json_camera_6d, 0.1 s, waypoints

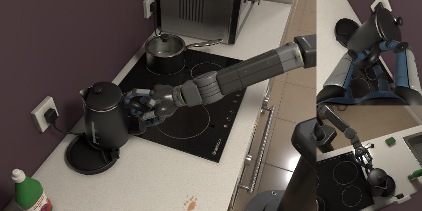R -72 11 995, -84 24 49, 15 -76 63, 0, tips 0 -7 146, 40 3 145, -1 6 146, -75 -2 146. Camera 881, -4 -72 -69
{"arm": {"position": [-0.072, 0.011, 0.995], "rotation": [-0.521, -0.606, -0.601, 0.150, -0.759, 0.634], "gripper": 0.000, "thumb": [0.000, -0.007, 0.146], "index": [0.040, 0.003, 0.145], "middle": [-0.001, 0.006, 0.146], "ring": [-0.075, -0.002, 0.146]}}

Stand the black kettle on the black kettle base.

{"arm": {"position": [-0.076, 0.007, 0.997], "rotation": [-0.493, -0.600, -0.630, 0.118, -0.763, 0.635], "gripper": 0.000, "thumb": [-0.001, 0.017, 0.128], "index": [-0.007, 0.002, 0.120], "middle": [0.005, -0.036, 0.106], "ring": [-0.020, 0.005, 0.140]}}
